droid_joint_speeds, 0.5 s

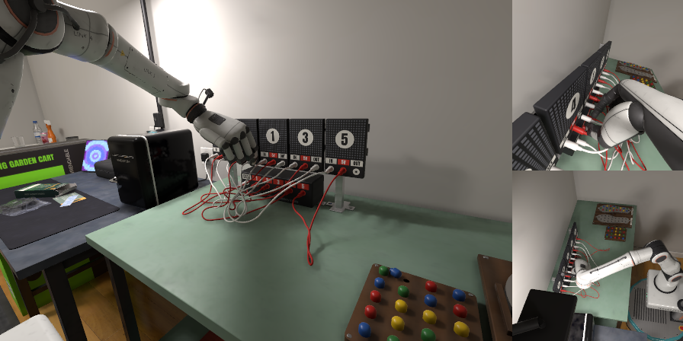R joints -25 25 83 -75 90 111, 717 96 908, 41 -4 -91, 0 -100 4, 3, tips 31 50 175, 30 87 178, 9 62 105, -14 57 94, -30 56 85. Torso joints 328. Base. Camera 131 -386 1097, 77 58 -28, 59 -81 -6

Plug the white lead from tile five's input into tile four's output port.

[0.02, 0.04, -0.11, 0.02, 0.13, -0.20, 1.00, 0.014, 0.020, -0.004, 0.000, -0.025, -0.004, 0.000, 0.000, 0.000, 0.000, 0.000, 0.000, 0.000, 0.000, 0.000, 0.000, 0.000, 0.000, 0.000]
